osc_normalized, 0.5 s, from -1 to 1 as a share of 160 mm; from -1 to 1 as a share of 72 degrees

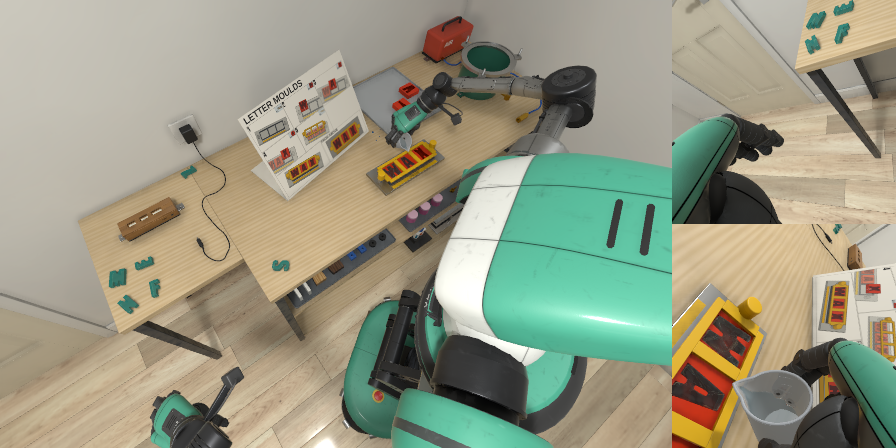R 307 -583 886, 18 -12 -98, 62 79 1, 38, tips 15 20 124, 24 73 125, 6 74 125, -10 43 56, -22 42 51. L 469 332 971, 0 0 -100, -100 0 0, 96, tips 15 12 123, 21 -106 124, 4 -106 125, -13 -107 122, -28 -104 102. Base. Camera 210 215 1713, 19 -44 -88, -93 -37 -1

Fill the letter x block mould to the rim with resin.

[0.001, -0.001, 0.003, 0.000, 0.000, 0.000, 0.52, 0.000, 0.000, 0.000, 0.000, 0.000, 0.000, 0.000, 0.000, 0.000, 0.000, 0.000, 0.000, 0.000, 0.000, 0.000, 0.000, 0.000, 0.000, 0.000, 0.000, 0.000, -1.00, 0.000, 0.000, 0.000, 0.000, 0.000, 0.000, 0.000, 0.000, 0.000, 0.000, 0.000, 0.000, 0.000, 0.000, 0.000, 0.000, 0.000, 0.000]
